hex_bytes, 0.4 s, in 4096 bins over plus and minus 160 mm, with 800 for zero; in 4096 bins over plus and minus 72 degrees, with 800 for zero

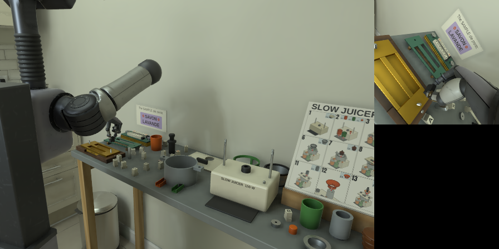R -336 402 1152, -7 99 -12, 52 14 84, 6, tips 13 25 104, 13 51 105, 6 38 53, -9 36 47. Base. Camera 1331, 1 28 96, 100 -2 0

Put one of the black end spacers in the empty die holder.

87B813938823808857FFF800800800800800800800800800800800800800800800
